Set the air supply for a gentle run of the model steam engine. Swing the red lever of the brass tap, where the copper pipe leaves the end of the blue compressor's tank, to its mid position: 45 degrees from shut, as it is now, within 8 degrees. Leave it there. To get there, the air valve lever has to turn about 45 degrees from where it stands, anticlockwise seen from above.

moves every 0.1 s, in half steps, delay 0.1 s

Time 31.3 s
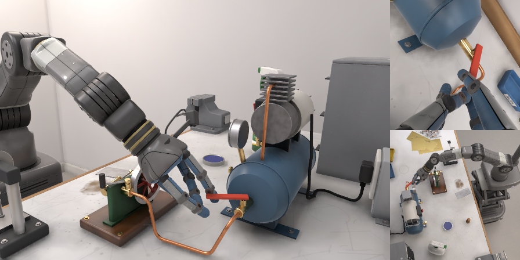C515 R505559359571570490477510403000t500520612i515500630m500524630r482500631e414505407

R495498474501496498500i506500501
hold
Ri508500502
hold
Ri509500502
R497496492500508500500i509500502
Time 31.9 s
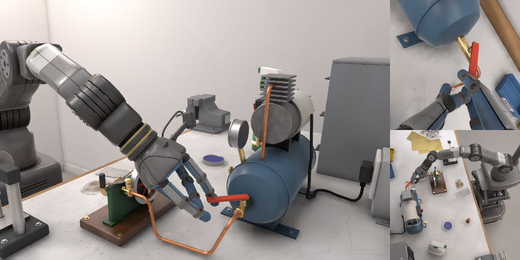C515 R505559357572569495483510402000t500520612i514500630m500524630r482500631e414508404

R496492500500510500500
R489482506500510500500i509500502
R481468510500512500500i509500502
R473448508501512498500
R463432507500510500500i508500501
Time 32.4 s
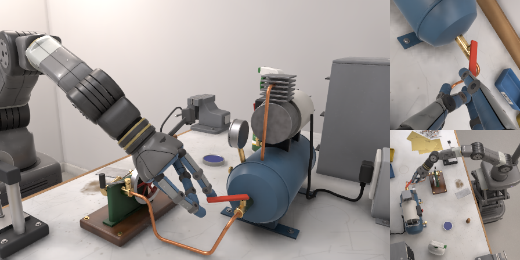C515 R503557358571570490476510403000t500520612i519500631m500524630r482500631e412502408

R462422504500508500500i499500500
R462416502502508501500i497500499
R468422500i498500499
R472434500500504500500i498500499
R481454499t500502498i497500499
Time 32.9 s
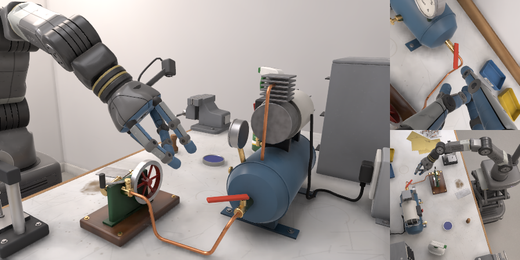C515 R494536358570570485469510405000t500521612i520500631m500524630r482500631e404491413

R489472500
R496486500i498500500
Rt500503497
R500498500t500502498
Rt500503497
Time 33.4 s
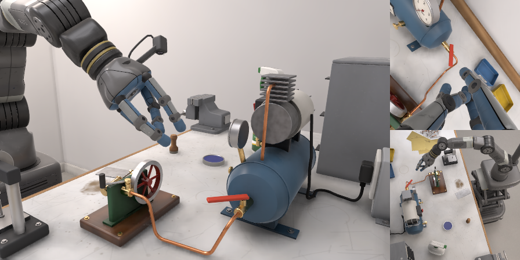C515 R491529358570569484468510406000t500520612i518500631m500524630r482500631e401489415

Rt500501499m500498499r499500500
Rt500489508i509500501m500506500r491500501
Rt500462519i527500501m500524500r473500501
Rt500436518i544500496m500541496r456500496
Rt500425505i546500492m500543493r454500492
Rt500443493i533500491m500530492r467500491
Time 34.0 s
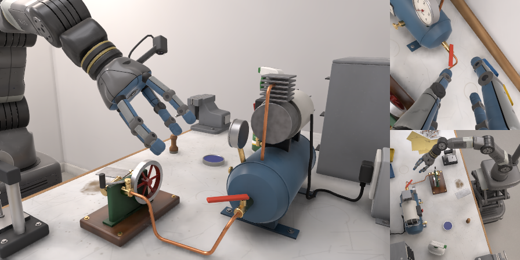C515 R491529358570569484468510406066t500472632i548500631m500551630r452500631e401489415

hold
Rt500487494
hold
Rm500501500
hold
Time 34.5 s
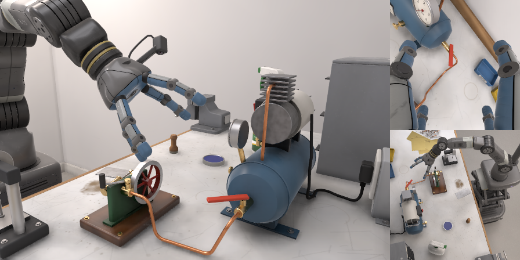C515 R491529358570569484468510406126t500427623i572500623m500573623r428500623e401489415

Rm500499500
hold
hold
hold
hold
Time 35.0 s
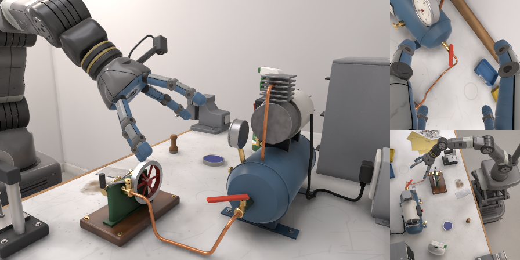C515 R491529358570569484468510406126t500427623i573500623m500572623r427500623e401489415

hold
hold
